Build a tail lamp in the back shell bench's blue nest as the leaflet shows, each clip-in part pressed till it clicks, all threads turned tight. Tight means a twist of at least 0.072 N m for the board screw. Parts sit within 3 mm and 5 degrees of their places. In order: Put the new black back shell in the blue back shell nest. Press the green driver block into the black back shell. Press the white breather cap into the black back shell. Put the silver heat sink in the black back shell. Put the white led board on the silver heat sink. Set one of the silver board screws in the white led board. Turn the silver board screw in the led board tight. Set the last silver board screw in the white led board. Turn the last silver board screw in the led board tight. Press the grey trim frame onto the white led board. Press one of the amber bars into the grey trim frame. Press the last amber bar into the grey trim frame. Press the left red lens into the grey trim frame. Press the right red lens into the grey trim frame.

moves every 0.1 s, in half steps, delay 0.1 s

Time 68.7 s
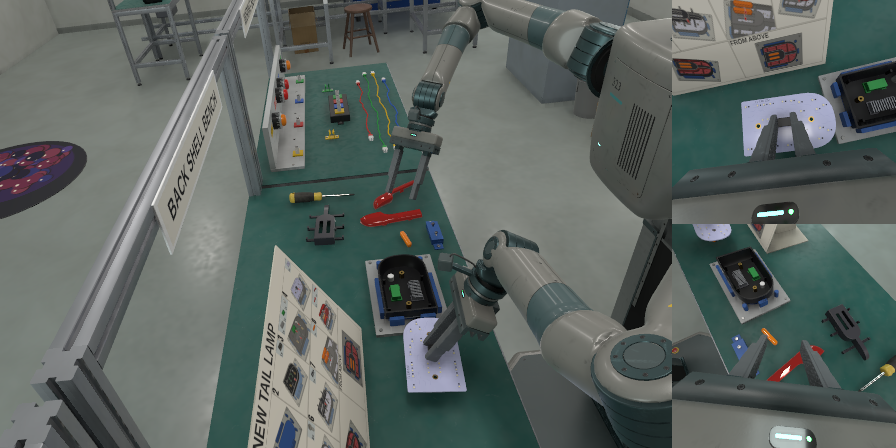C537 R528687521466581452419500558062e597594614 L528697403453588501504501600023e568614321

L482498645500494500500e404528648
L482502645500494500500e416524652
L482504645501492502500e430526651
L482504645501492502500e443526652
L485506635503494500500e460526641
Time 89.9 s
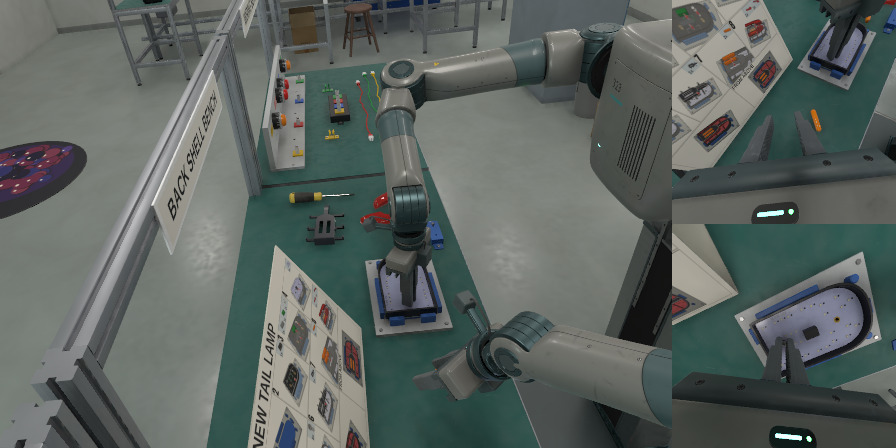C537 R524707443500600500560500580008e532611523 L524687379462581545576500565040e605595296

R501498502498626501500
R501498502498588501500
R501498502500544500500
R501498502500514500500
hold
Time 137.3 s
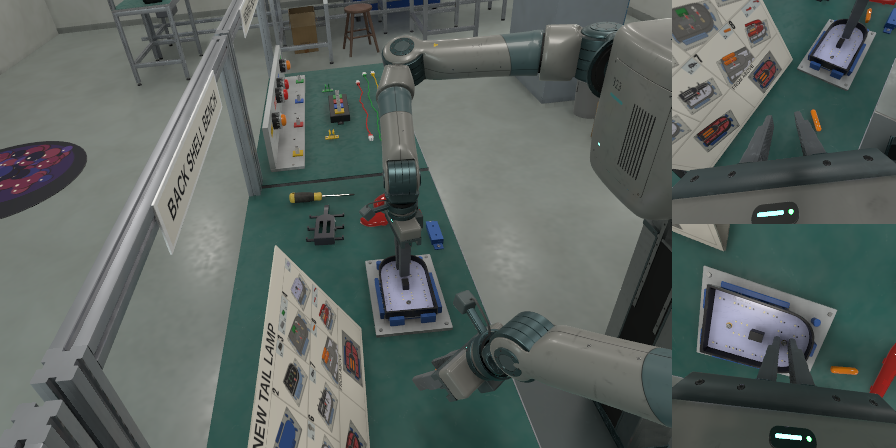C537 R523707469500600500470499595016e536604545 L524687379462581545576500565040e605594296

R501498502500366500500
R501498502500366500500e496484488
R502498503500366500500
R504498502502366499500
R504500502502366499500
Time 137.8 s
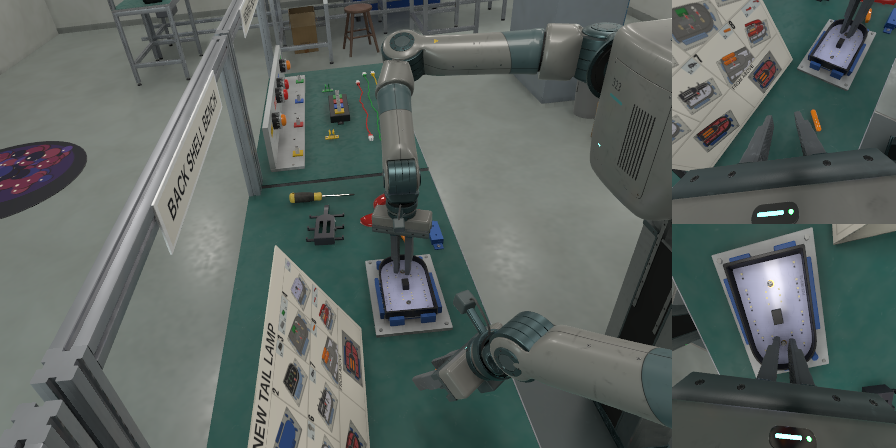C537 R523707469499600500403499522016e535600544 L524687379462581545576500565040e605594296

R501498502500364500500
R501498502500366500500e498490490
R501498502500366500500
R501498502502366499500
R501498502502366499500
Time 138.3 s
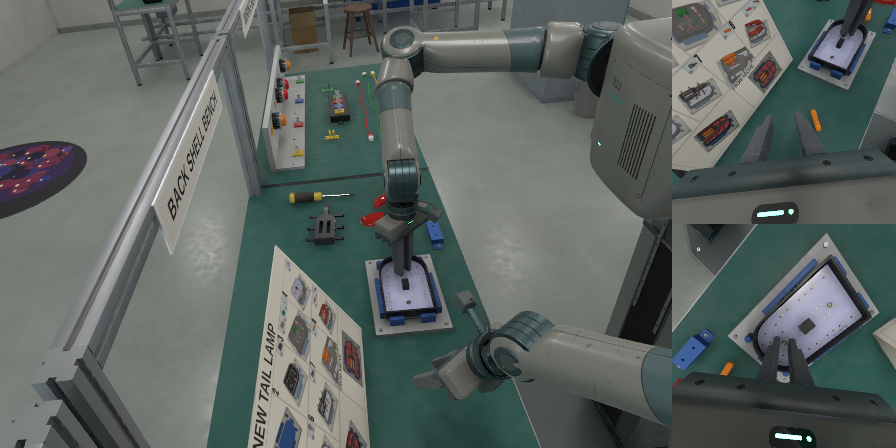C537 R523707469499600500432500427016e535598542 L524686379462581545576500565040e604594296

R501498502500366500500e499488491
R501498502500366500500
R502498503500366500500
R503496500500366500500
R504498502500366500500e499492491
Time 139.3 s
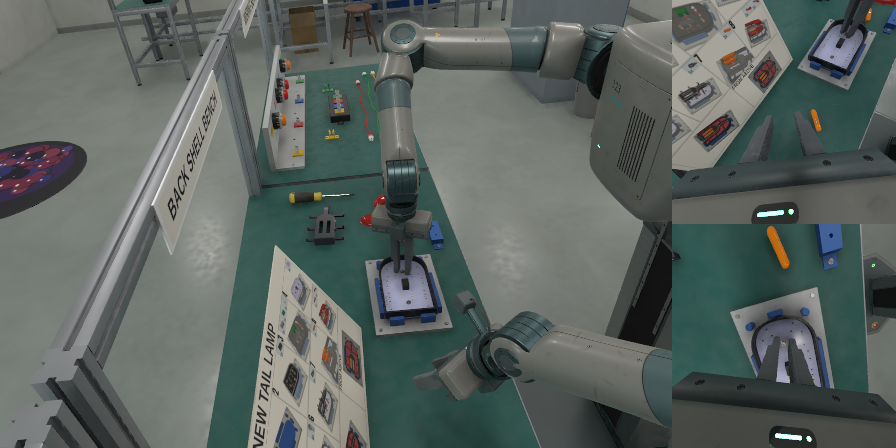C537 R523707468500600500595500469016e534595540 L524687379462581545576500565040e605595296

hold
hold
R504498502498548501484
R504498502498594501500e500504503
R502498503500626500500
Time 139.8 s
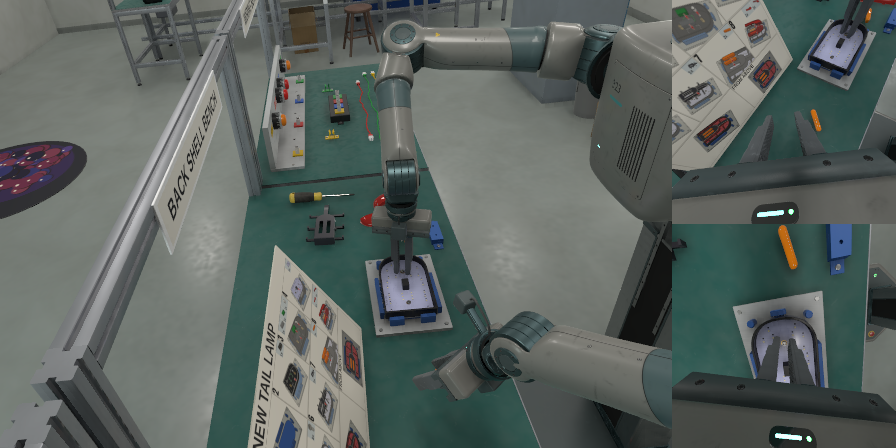C537 R523707469500600500595500468016e535595540 L524687379462581545576500565040e605595296

R501498502500632500500
R501500502500634500500e500512500
R501498502500634500500
R501498502500634500500
R501498502498634501500
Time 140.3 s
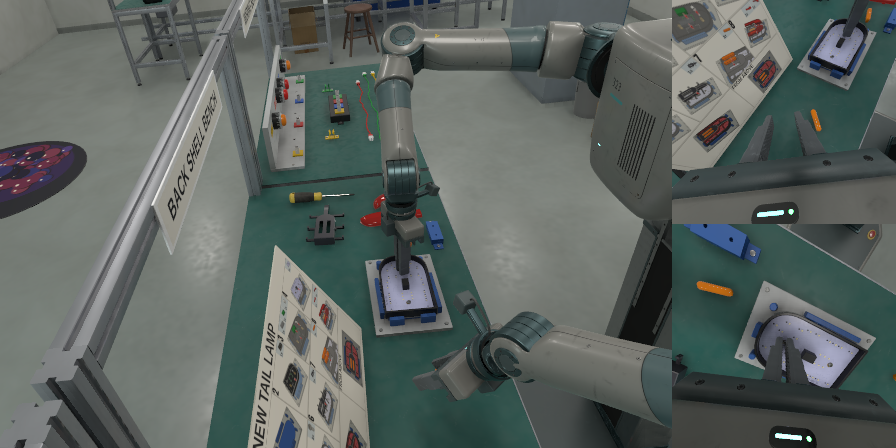C537 R523707469500600500524500403007e535596541 L524687379462581545576500565040e605595296

R501498502500634503500e501510504
R504498502500634500500
R504498502500634500500e500510503
R503498500500636500500
R501498502498636501500e500512503
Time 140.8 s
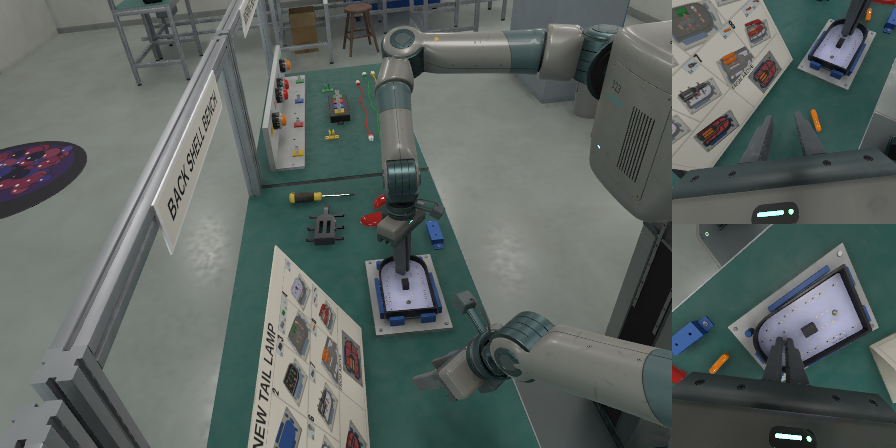C537 R523707469500600501428500431007e535599542 L524687379462581545576500565040e605595296

R501500502498634501500
R501498502498634501500e501510504
R501498502498634501500
R503498500498634501500
R504498502500634500500
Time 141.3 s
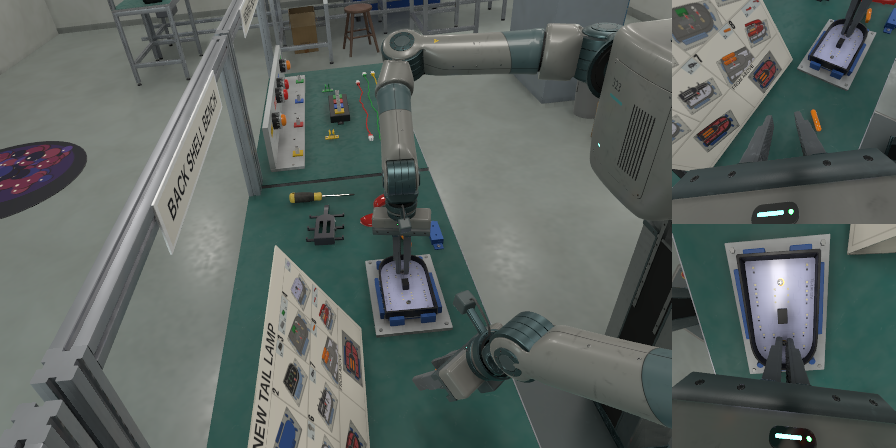C537 R523707469500600500404500528008e535601544 L524687379462581545576500565040e605594296

R502498503500634500500e501514502
R501498502500636500500
R501498502500636500500
R501498502498634501500e501516502
R501498502500634503500
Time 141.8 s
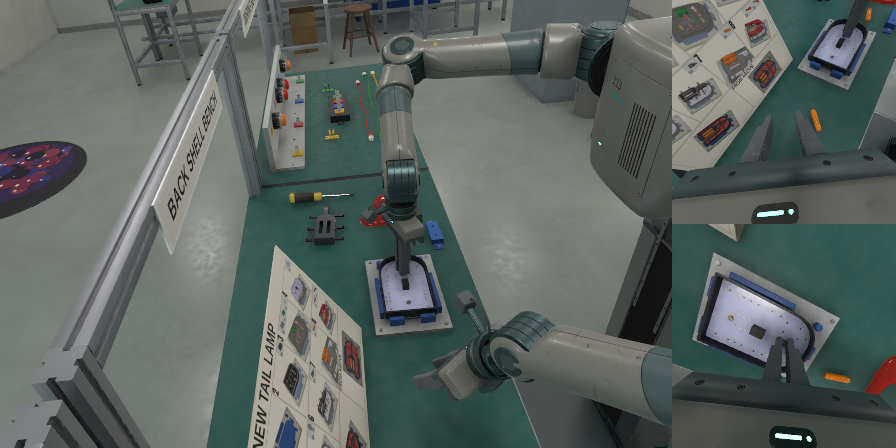C537 R523707469500600500476500597008e536604545 L524687379462581545576500565040e604594296

R502498503501634502500
R502498503500634500500e502518503
R504498502500634500500
R503498500498634501500
R503498500498628501500e502516503
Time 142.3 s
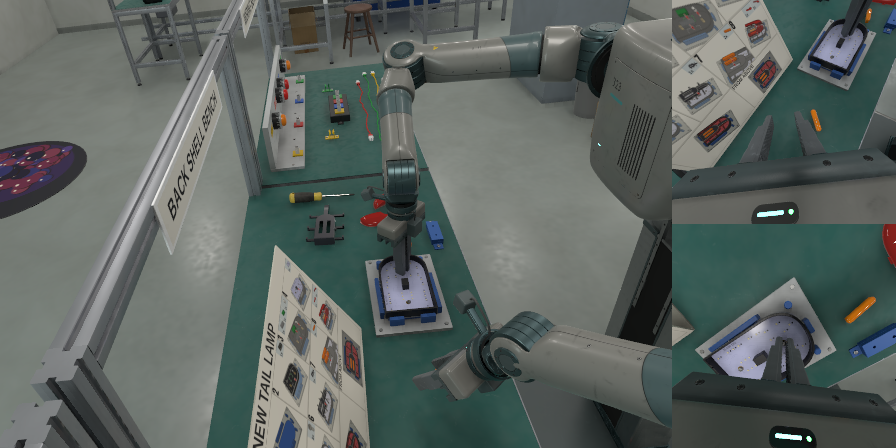C537 R523707469500600500572500570008e536608547 L524686379462581545576500565040e605594296

R501498502500588500500
R501498502500544500500
hold
hold
hold
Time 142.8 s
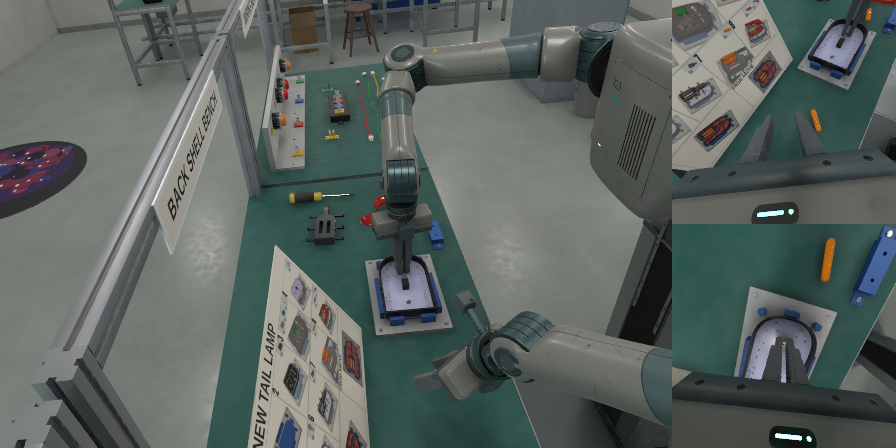C537 R523707469500600500599500517008e537610547 L524687379462581545576500565040e605594296

R501498502500454500510
R501498502500406500509
R502498503500374500500e496482491
R502498503500366500500
R504498502500366500500
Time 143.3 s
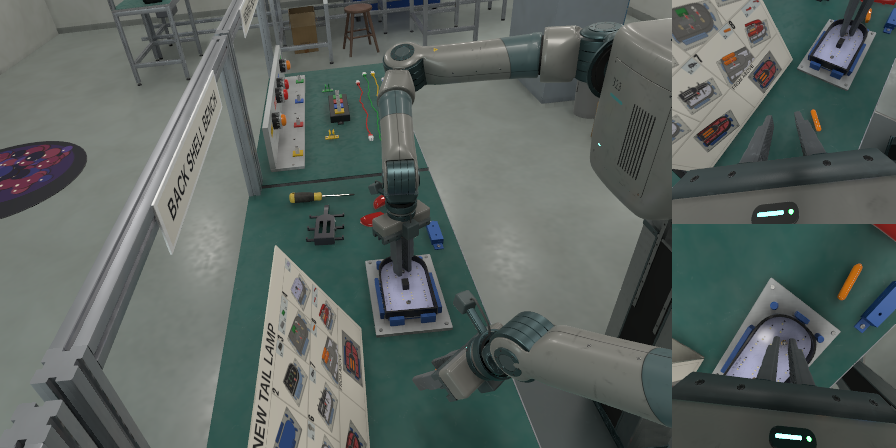C537 R523707469500600500581500558017e536608547 L524687379462581545576500565040e605594296

R503498500500366500500
R501498502500366500500e497486492
R501498502500364500500
R501498502500364500500e497484492
R502498503500364500500
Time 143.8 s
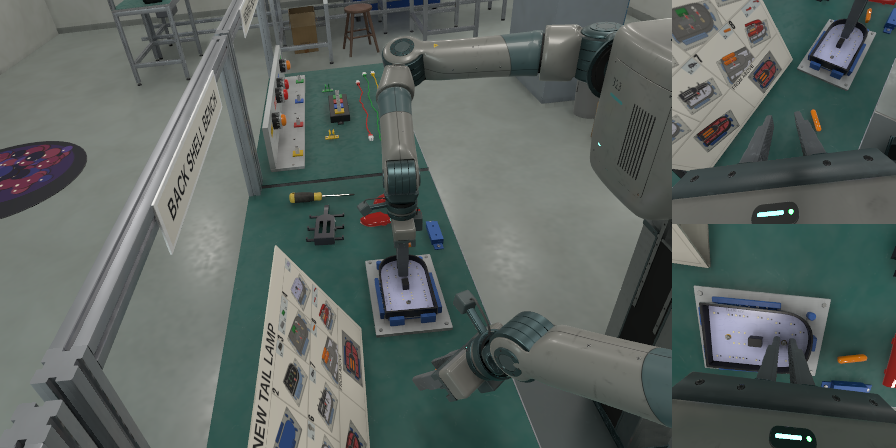C537 R523707469500600501490499600017e536605545 L524687379462581545576500565040e605594296

R502498503500366500500e497482492
R502498503500366500500
R503498500500364500500
R503498500500364500500
R504500502502364499500e496492491
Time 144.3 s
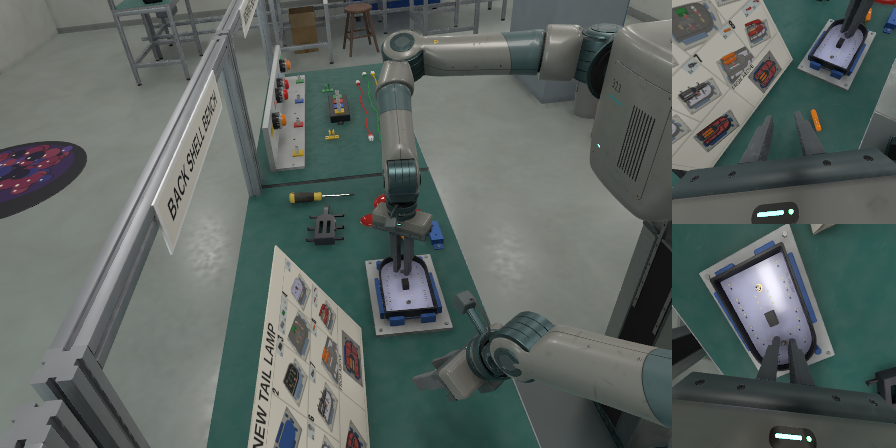C537 R523707469499600500409499541017e535601544 L524687379462581545576500565040e605595296

R502498503502366499500
R501498502500366500500e498486490
R501498502500366500500
R501498502500364500500
R501498502500364500500
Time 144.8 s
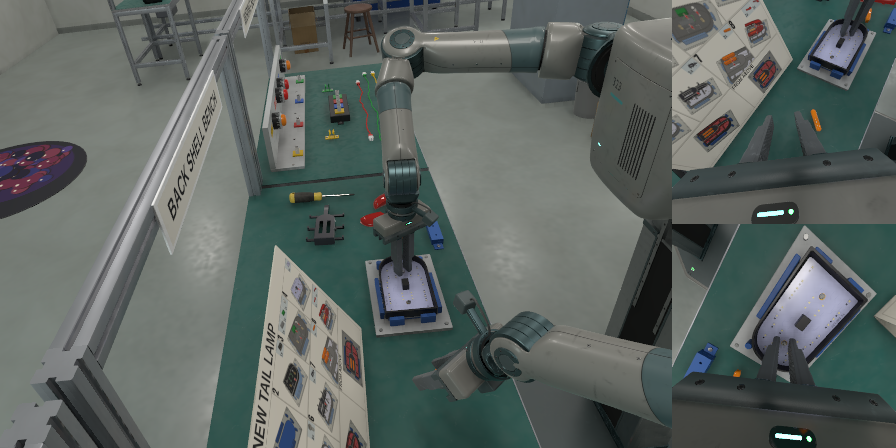C537 R523707469499600500419500441017e535598542 L524687379462581545576500565040e605594296

R501498502502364499500e498492490
R501498502502364499500
R501498502502366499500
R502500503500366500500e499492491
R502498503500368500500
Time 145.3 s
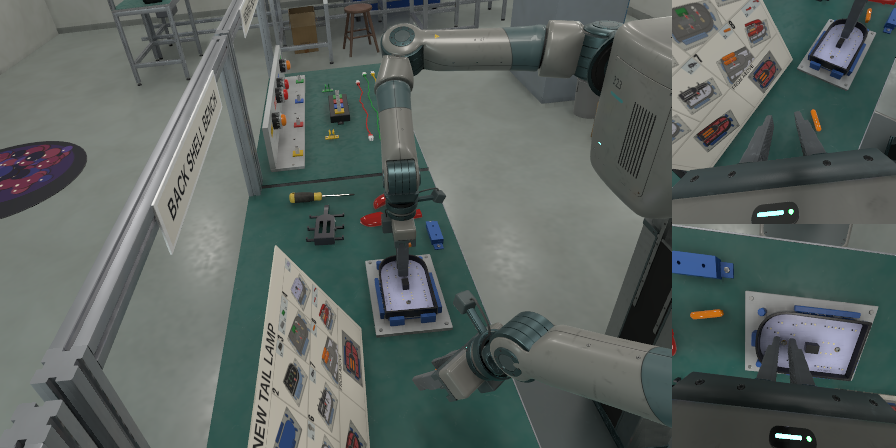C537 R523707469500600501511501401017e535597541 L524687379462581545576500565040e604594296

R504498502500402500500
R503496500500448500500
R503498500500482500500
R501500502
hold
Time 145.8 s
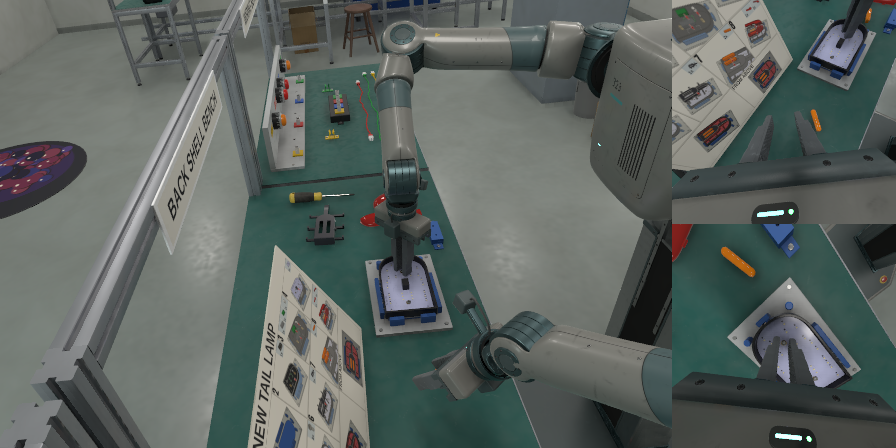C537 R523707469500600500568500427017e535595540 L524686379462581545576500565040e605594296

hold
hold
R502500503500500500484
hold
hold
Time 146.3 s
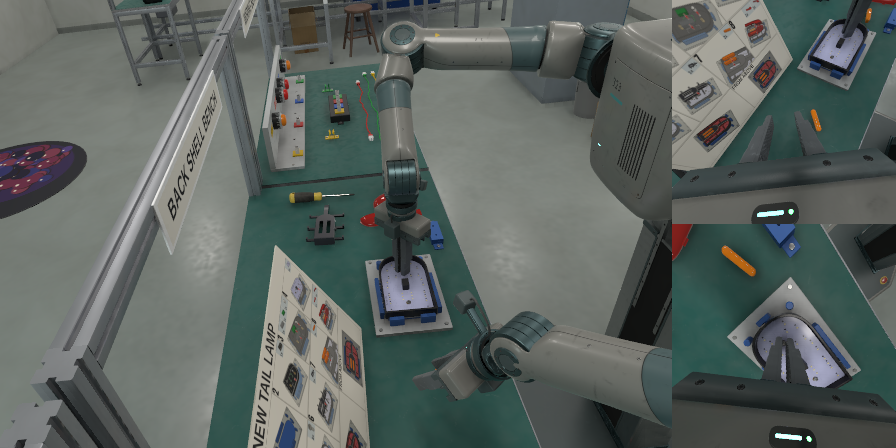C537 R523707469500600500569500427008e534595540 L524687379462581545576500565040e605594296

hold
R502500503500504500500
R502500503500538500500e502530513
R502500503500584500500
R501500502500618500500
R501500502498632501500
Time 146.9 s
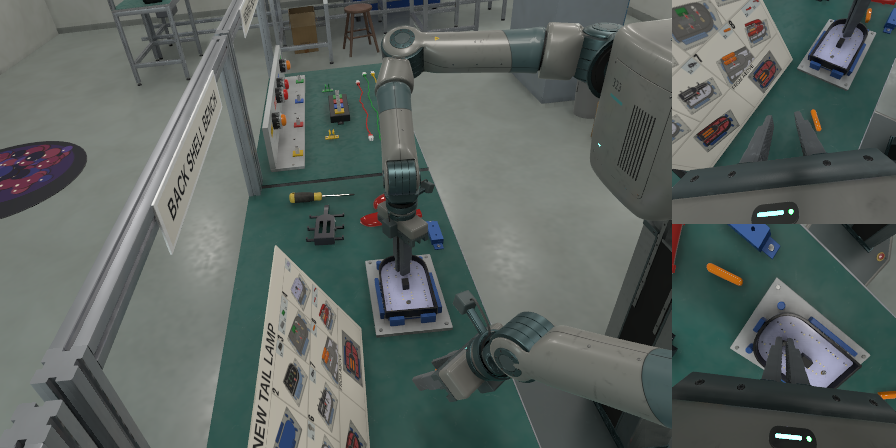C537 R523707469500600501543501410008e535598542 L524687379462581545576500565040e605594296

R503500500498634501500
R503500500498636501500
R503500500498636501500
R503498500498636501500e502514506
R503498500498636501500
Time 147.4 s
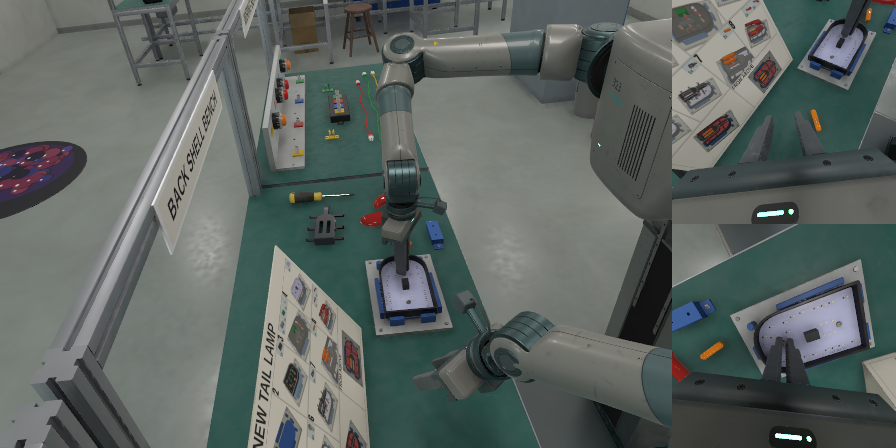C537 R523707469500600501444500417008e535603544 L524687379462581545576500565040e605594296

R501498502498636501500
R501498502498636501500e503518508
R501498502498634501500
R501498502498634501500e501512502
R503498500498634501500
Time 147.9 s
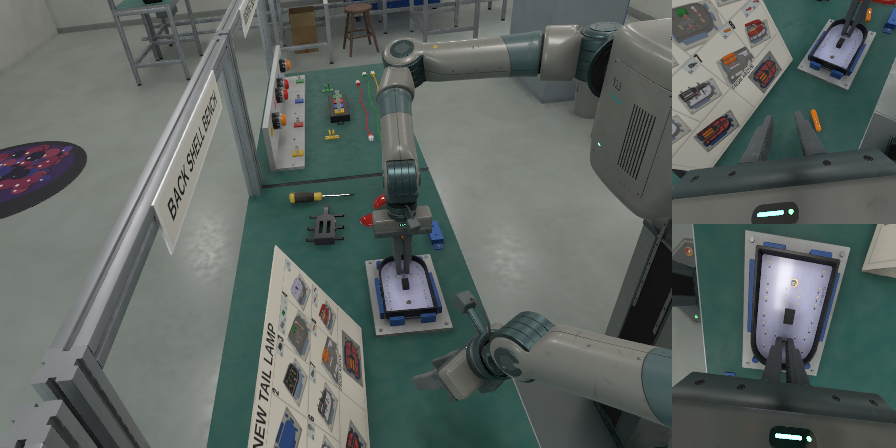C537 R523707469500600501400500507008e536606546 L524687379462581545576500565040e605594296

R501498502498636501500
R501498502498636501500
R501498502500636500500
R503498500500634500500e502516499
R501498502501634502500
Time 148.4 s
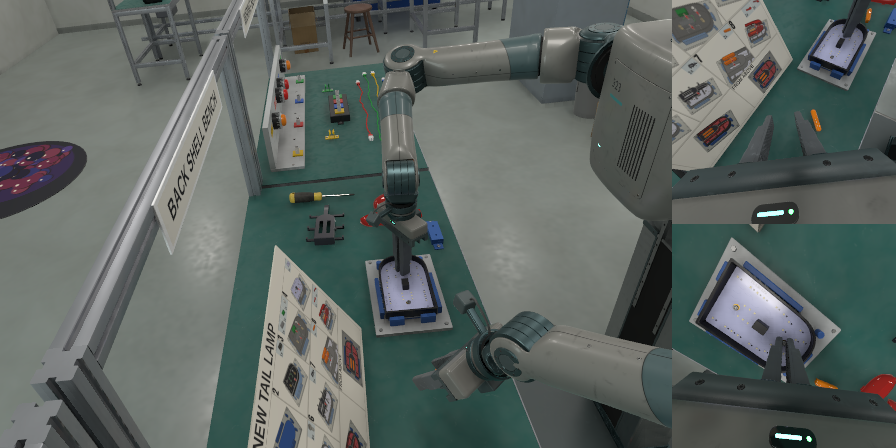C537 R523707469500600500457500590008e537610547 L524687379462581545576500565040e605594296

R501498502501634502500
R502500503500636503500
R502500503498636501500e506524508
R502498503498636501500
R501498502500636500500
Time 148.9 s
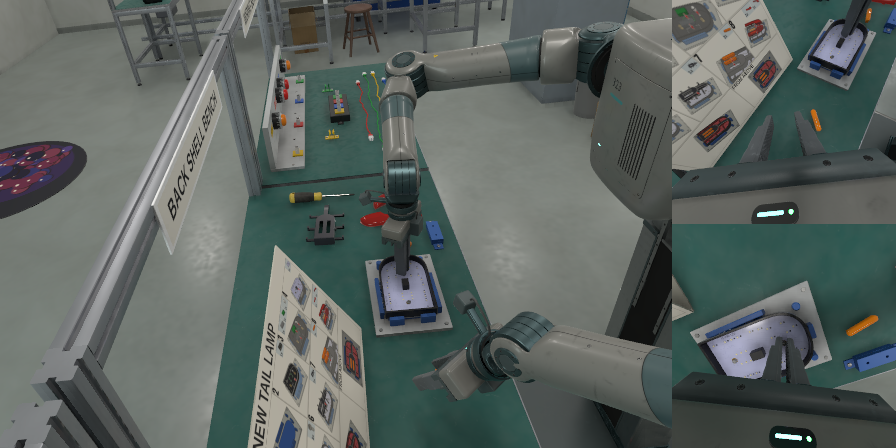C537 R523707469499600500556500583008e538615549 L524687379462581545576500565040e605594296

R503498500500636500500e504522502
R503498500500606500500
R503498500500562500500
hold
R501498502
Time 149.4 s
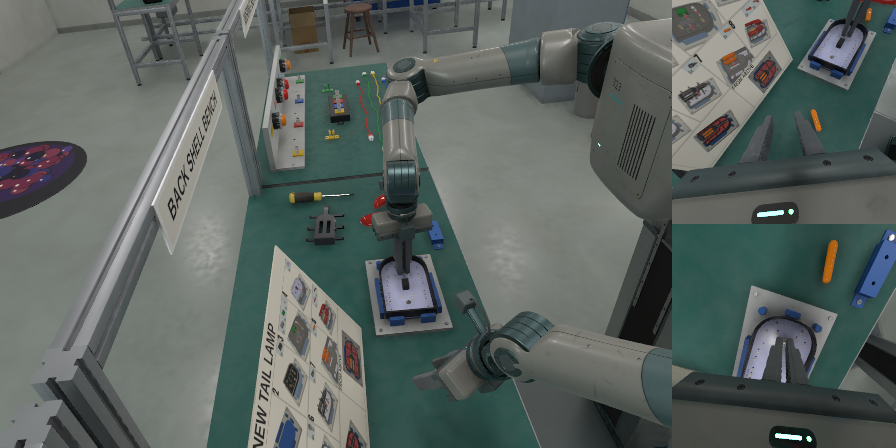C537 R523707469500600501598500519007e539619549 L524687379462581545576500565040e605594296

hold
R501498502498500501510
hold
hold
R502498503500500500500
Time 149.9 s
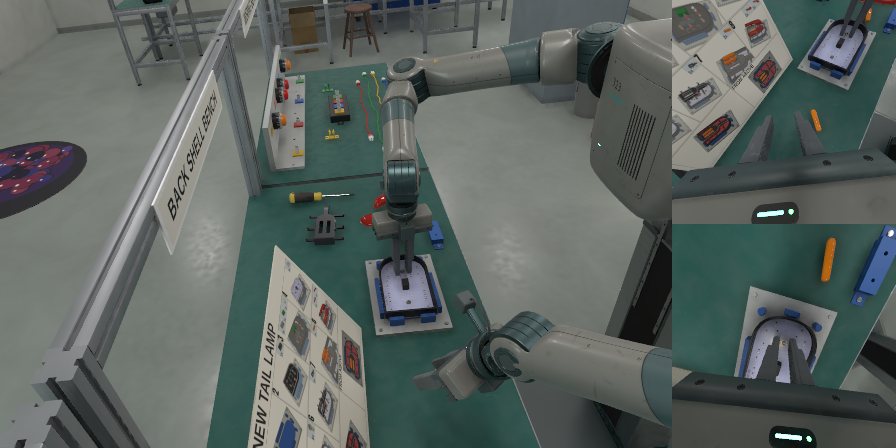C537 R523707469500600500598500517017e539619550 L524687379462581545576500565040e605594296

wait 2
R501494502
R497464507501494502500
R493436515504484502500
R480434531507464503500
R471452545510446503514
R460472555512436506500e501458516
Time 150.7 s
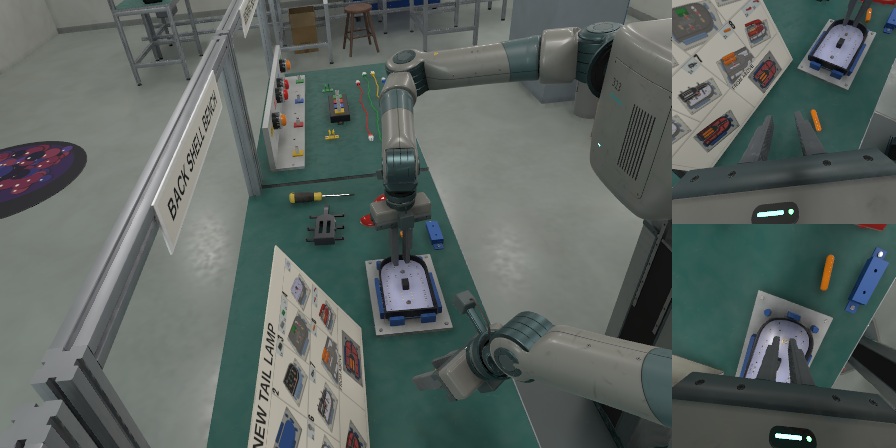C537 R521699471498600502596501527017e538613551 L524687379462581545576500565040e605594296

R457480557513432508513
R457484557513430508500
R457486554511430509514
R456486553510430510500
R456486553508430511513
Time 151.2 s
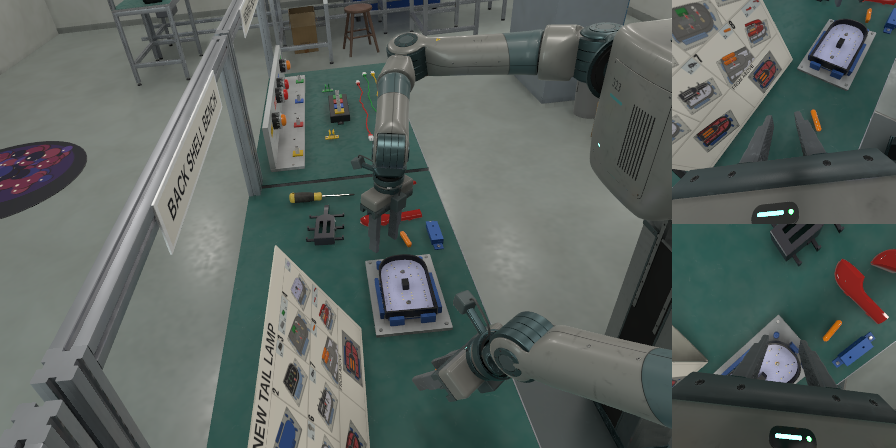C537 R512694483490599508570501572058e540605557 L524687379462581545576500565040e605594296

R455484554508430514500
R456484553506430515500e525476553
R458486551505432514500
R457488550502432513500
R457490550500430514500
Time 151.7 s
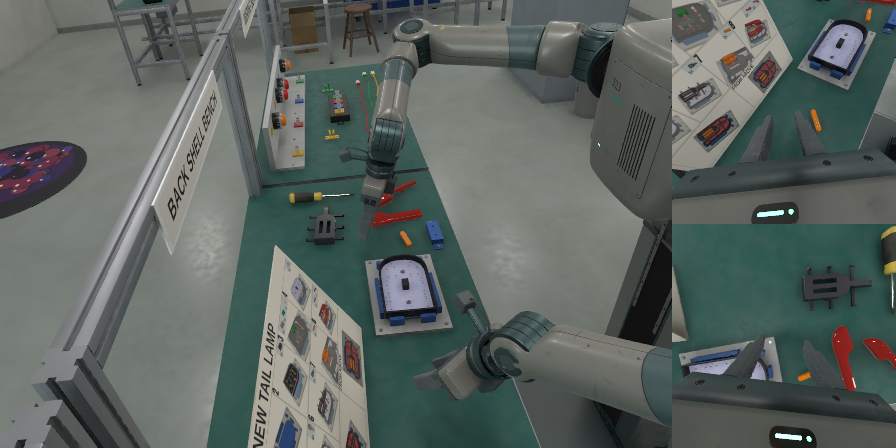C537 R502691494476597505522501597071e545600568 L524687380462581545576500565040e605594296

R458496549500430514500
R459502546499430516500e541500559
R459506546496430515500e539504556
R459508546495430513500e541504555
R463508545493432515500e537508545
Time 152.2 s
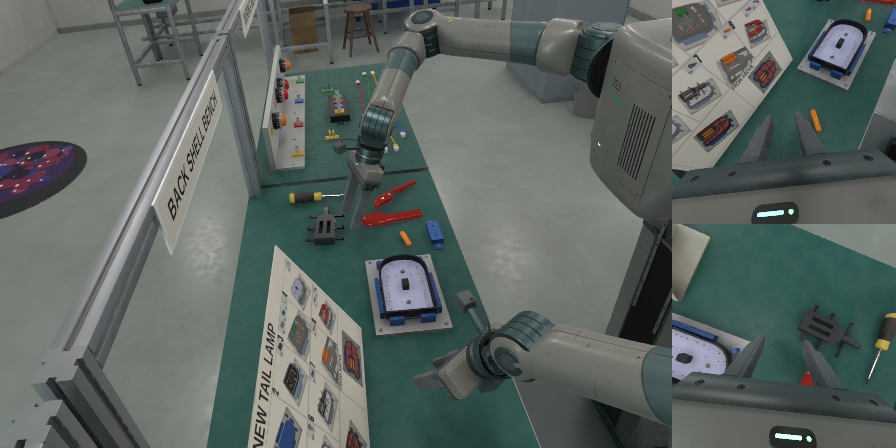C537 R492691505468594489468500595071e554600582 L524687380462581545576500565040e605594296

R464508542492434513500e532510539
R467508540491436511500e529518531
R469506539491440509500 Le496498501
R472506537491442509500
R472508537491442509500e513562508
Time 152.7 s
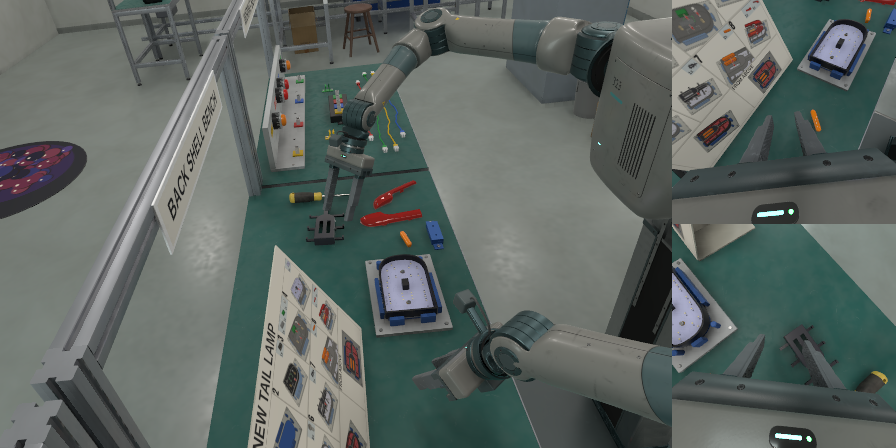C537 R484693514471590467426501568071e562602591 L524686380462581545576500565040e605594296

R472506537489440508500e509586499
R474508540487438506500e497596482
R474510543487434506500
R475512542489436505500
R482514530491450504500
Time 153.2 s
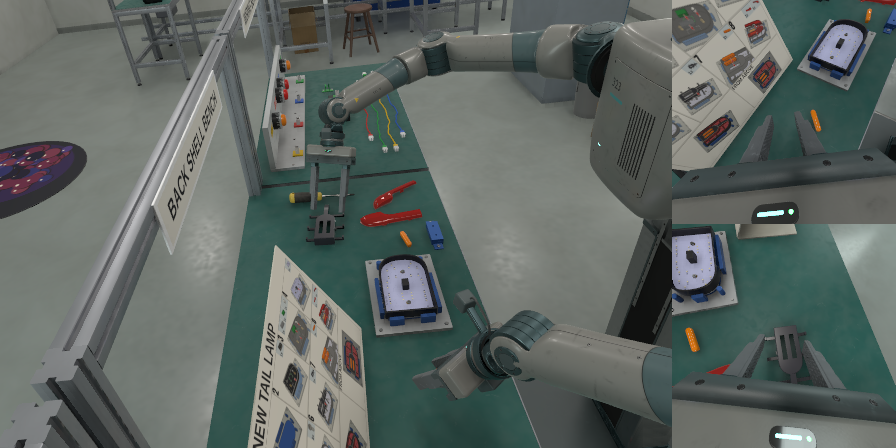C537 R477696523487585450404501527071e563618589 L524686380462581545576500565040e605595296

R491514516493470505500
R499512506
R502504503
hold
hold
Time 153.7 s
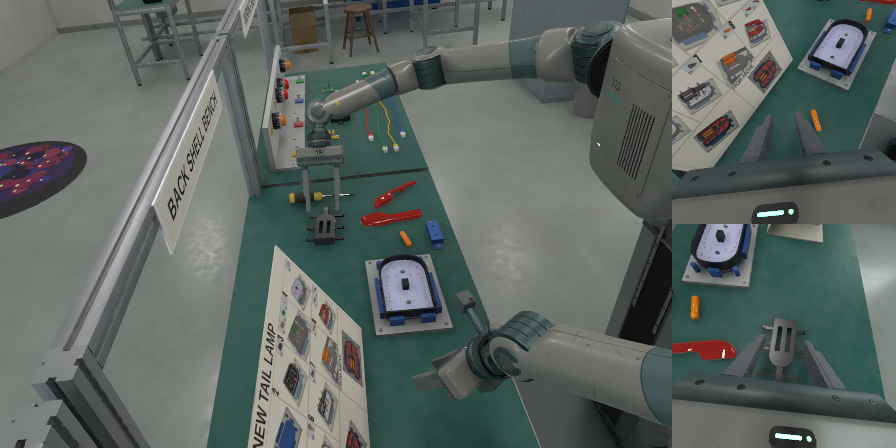C537 R475698527497582443400499504071e558623582 L524687380462581545576500565040e605595296

hold
hold
hold
hold
R501518492502500499500
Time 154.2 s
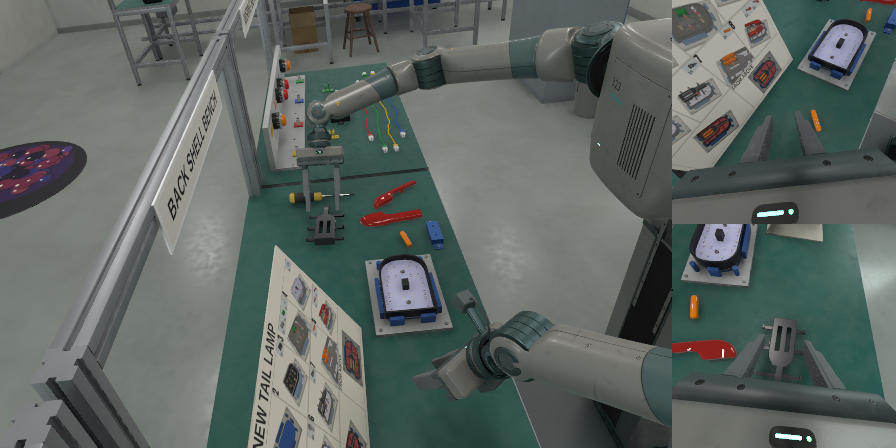C537 R474699527497583444400499504071e558623582 L524687380462581545576500565040e605595296

R500538483500500497500
R502548482
R501544487
R502536496
R502532499
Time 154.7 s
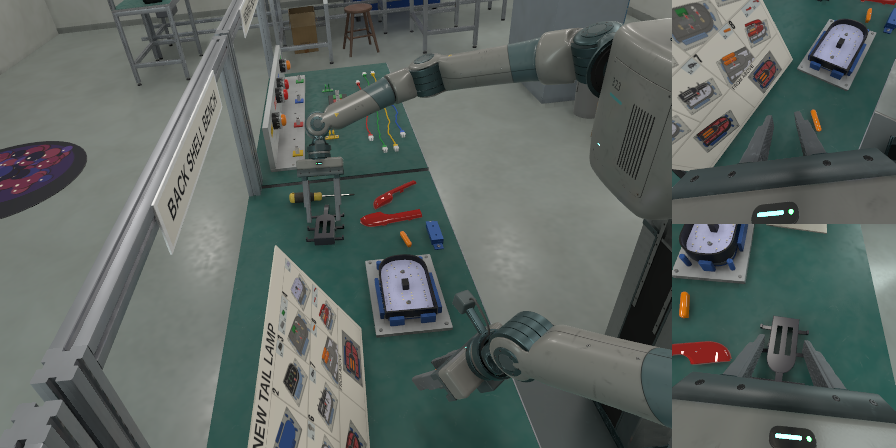C537 R474707525499583444400501504071e556627579 L524687380462581545576500565040e605595296

R503520500
R503508500
hold
R503498500500500500460
R503498500500500500460
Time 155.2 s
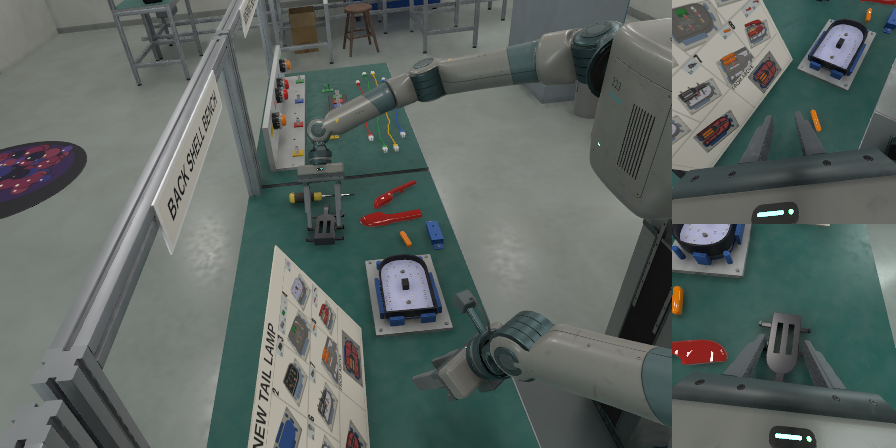C537 R474710525498583444400501504071e556630577 L524687380462581545576500565040e605595296

R503498500500500500460
R503498500500500500490
R503498500500500500490
R503498500500500500490
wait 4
R505462497
R511430485
R532418455
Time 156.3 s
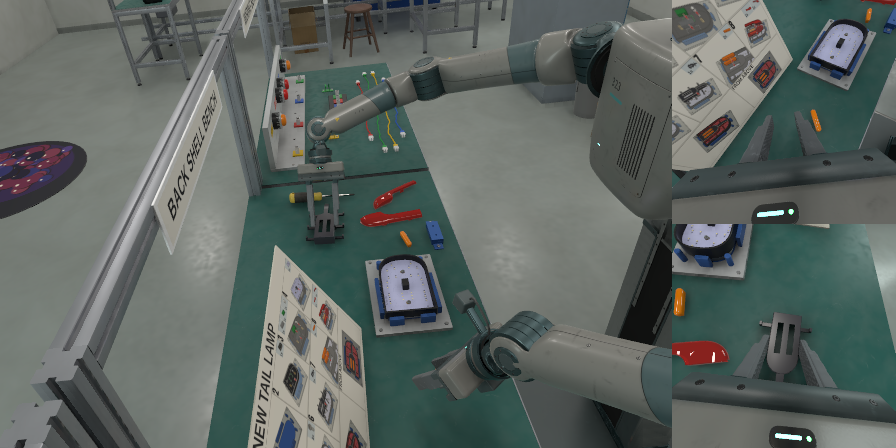C537 R474708524498583444400501504055e556629578 L524687380462581545576500565040e605595296

R555436422500498500500
R571454399500496500500
R578466389
R580472385497496500500e497484502
R582476384
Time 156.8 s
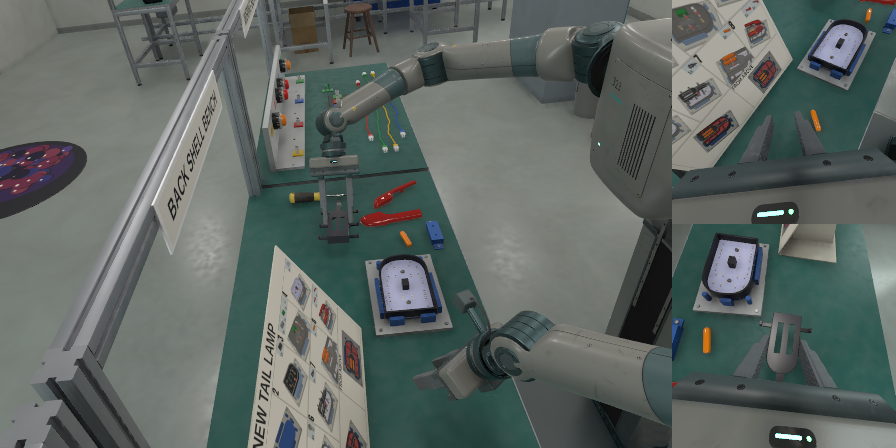C537 R487695505499583445400500503055e560622585 L524687380462581545576500565040e605595296

R582480384497496500500
R582486384
R582496384500496500500
R582502384
R582506384500496500500
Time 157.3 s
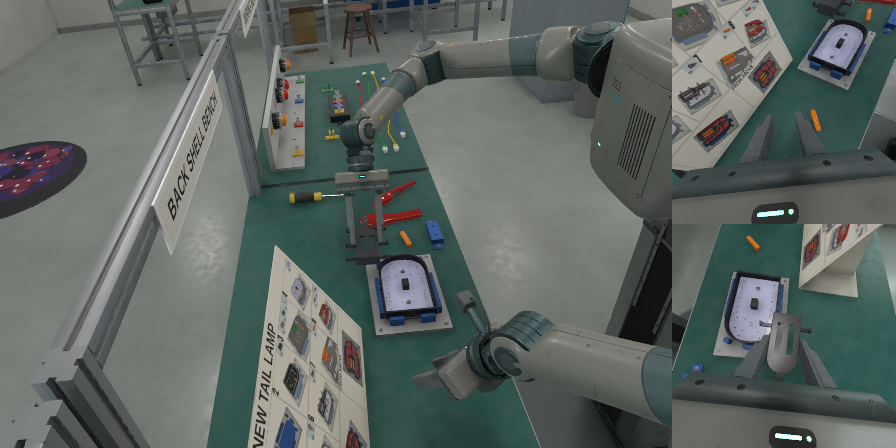C537 R504693478500583444400500500055e557620582 L524687380462581545576500565040e605595296

R582510384e461510442
R580512385e460510435
R576512393499498498500
R556514424
R532516458
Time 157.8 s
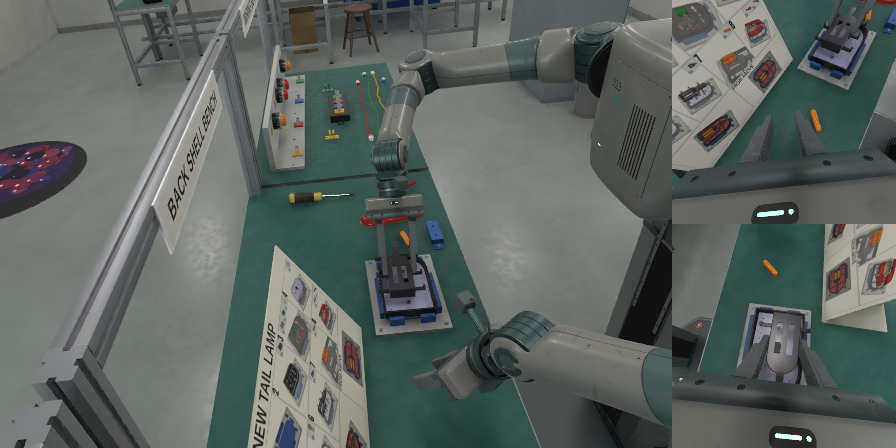C537 R521696453501583445400500498055e549622570 L524687379462581545576500565040e605595296

R511510488498498501500
R504504499
hold
hold
hold
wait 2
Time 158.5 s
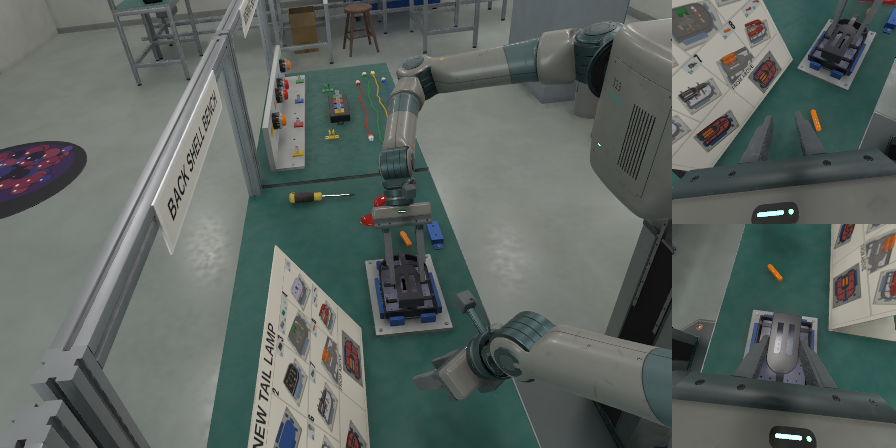C537 R524698449502583444400500497055e547624567 L524687379462581545576500565040e605595296

hold
R501500504
R502502506497500500500
R502502506
R501502504
R501508502
R503516500
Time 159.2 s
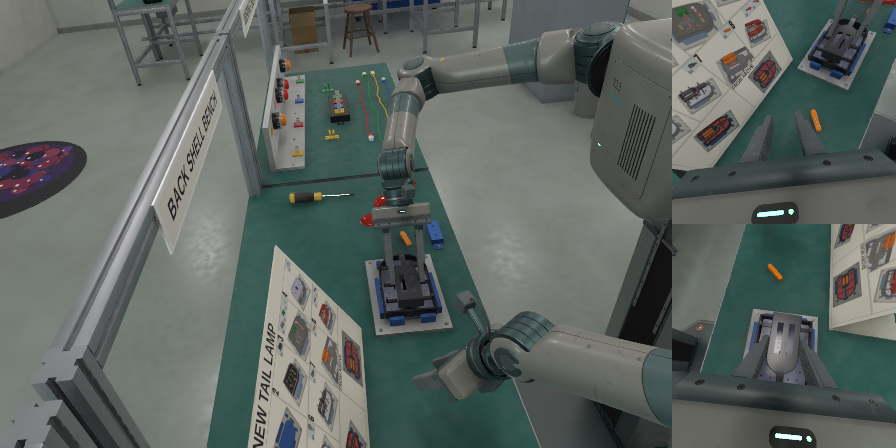C537 R524698450502582443400500497055e548625567 L524687379462581545576500565040e605595296

R503522500
R501522502
R501516502
hold
hold
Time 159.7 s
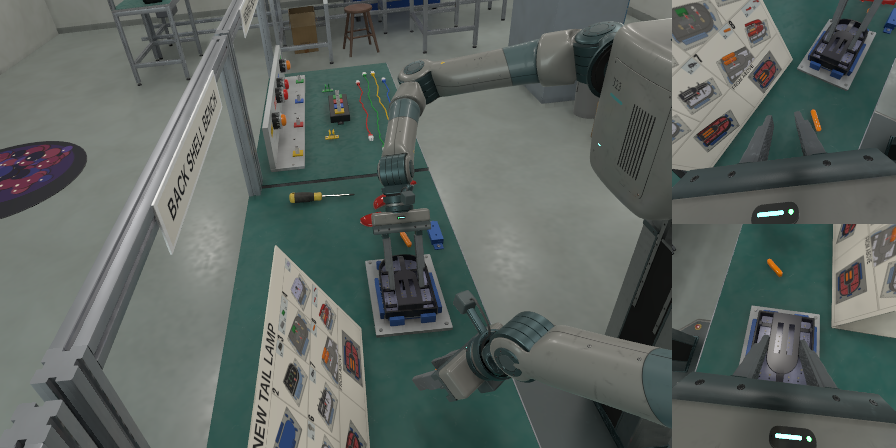C537 R523702450502583444400500497055e548627566 L524687379462581545576500565040e605595296

hold
R504510502
R504516502
R504524502
R504528502
R502530503
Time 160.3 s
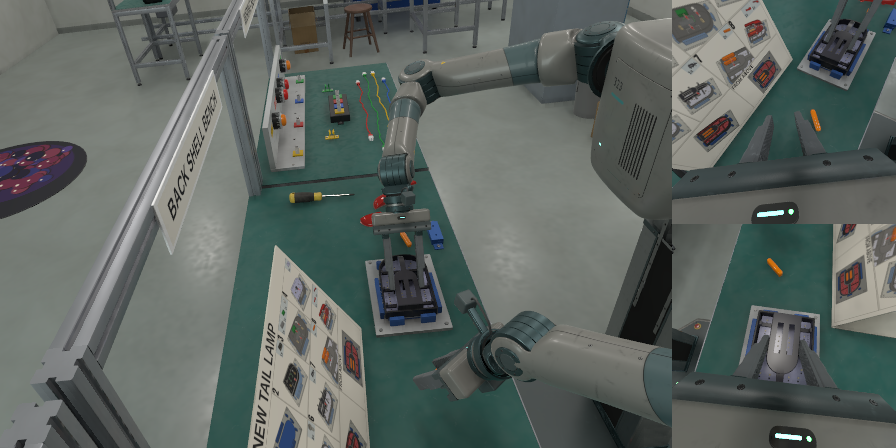C537 R524703450502582443400500497055e548627566 L524686380462581545576500565040e605595296

hold
hold
R502514503
R502502503503500500510
R502500503503500500507
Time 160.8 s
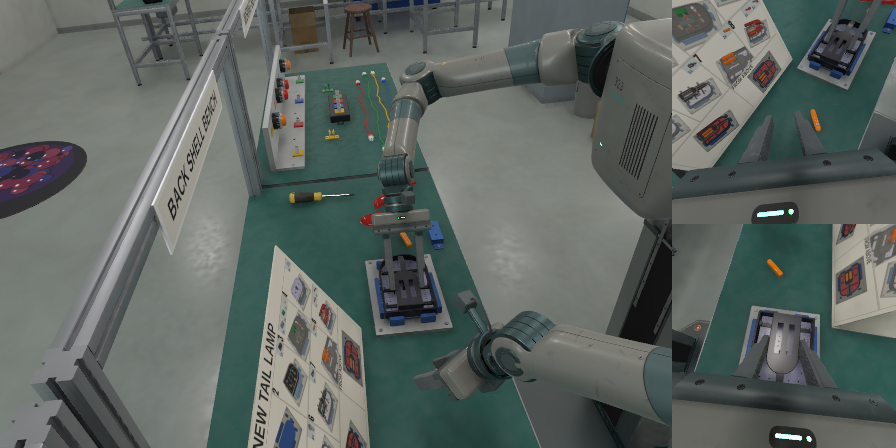C537 R524703450502582442400500497055e549628567 L524687379462581545576500565040e604595296

hold
R504492499
hold
hold
hold
